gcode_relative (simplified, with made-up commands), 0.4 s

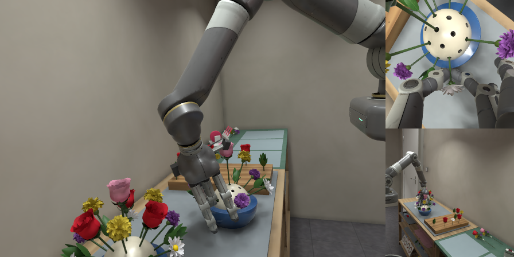R 552 167 115, -2 -43 -90, -62 71 -32, 0, tips 0 -11 175, 30 94 177, 0 11 178, -30 95 177. Base. Camera 321 837 426, 35 -92 -16, -94 -34 -9

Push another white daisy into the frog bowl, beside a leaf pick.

G91 G1 X0.0 Y0.7 Z0.5 A0.0 B0.0 C0.0 S11.7
M100 (thumb) 0.0 -11.1 0.9
M100 (index) 0.0 7.5 -4.0
M100 (middle) 0.0 11.5 1.5
M100 (ring) 0.0 7.0 -3.7
